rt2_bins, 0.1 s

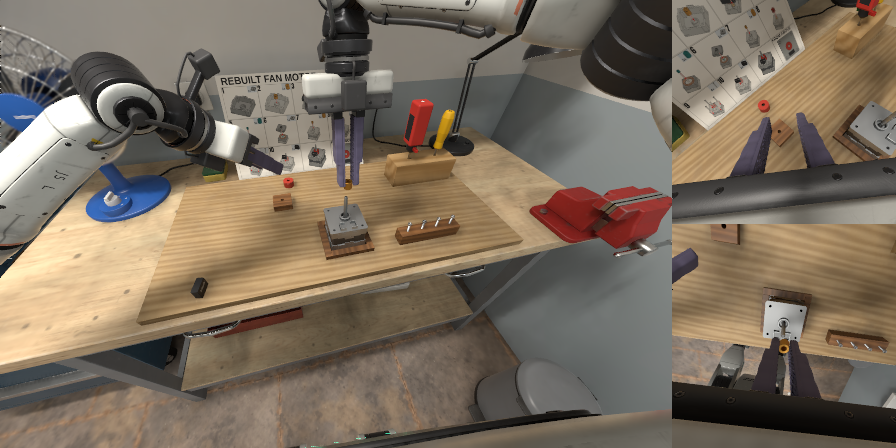R 501 -77 1086, -17 -2 -99, 11 -99 0, 15. L 592 83 1071, 59 -39 -71, -55 -83 0, 38. Base. Camera 150 -10 1331, 69 -9 -72, -12 -99 0

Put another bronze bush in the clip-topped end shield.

0 128 129 128 128 128 129 254 128 129 128 128 128 129 179 128 128 128
